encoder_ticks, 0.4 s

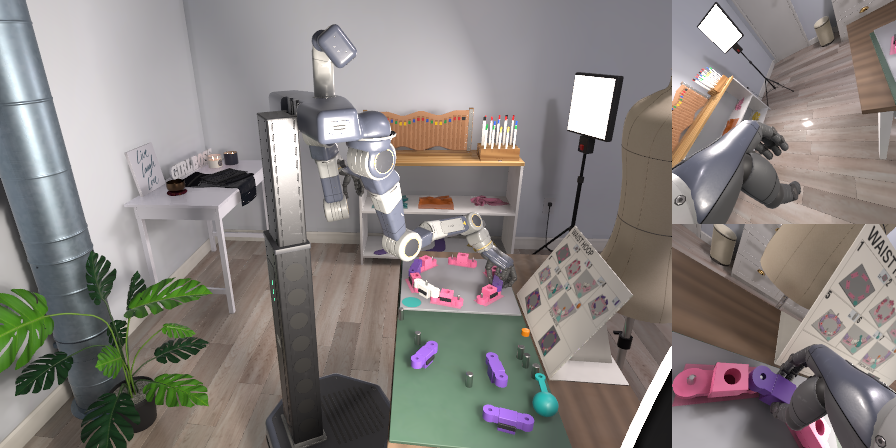R joints -14 26 0 57 -35 -67 70, 571 -180 48, 0 0 -100, 69 -72 0, 31, tips 13 22 124, 23 67 126, 6 68 125, -10 43 56, -22 42 51. L joints 33 13 39 109 27 -103 -59, 303 471 212, 0 0 -100, -100 -8 0, 49, tips 15 -15 124, 21 -79 125, 4 -79 125, -12 -79 122, -28 -81 109. Torso joints 692. Base. Camera -400 -1278 849, 31 87 -38, 94 -35 -4
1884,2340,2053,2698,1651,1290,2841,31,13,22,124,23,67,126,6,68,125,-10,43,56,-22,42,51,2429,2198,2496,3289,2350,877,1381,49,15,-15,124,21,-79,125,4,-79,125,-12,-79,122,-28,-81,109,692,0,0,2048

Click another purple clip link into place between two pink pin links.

1884,2341,2053,2691,1650,1293,2844,42,13,15,124,22,75,126,6,75,125,-10,43,57,-21,41,51,2429,2198,2496,3289,2350,878,1381,49,15,-15,124,21,-79,126,4,-78,125,-12,-79,122,-27,-81,109,692,0,0,2048
